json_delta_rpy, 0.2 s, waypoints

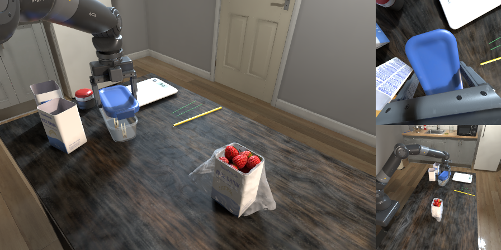R 481 -525 106, -1 0 -100, -29 -96 0, 97. Camera -142 -191 483, 57 -59 -57, -71 -70 2

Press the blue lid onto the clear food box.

{"arm": {"position": {"x": -0.6, "y": 0.7, "z": -2.1}, "rotation": {"roll": 1.7, "pitch": 0.3, "yaw": 0.0}, "grip": 0.86}}
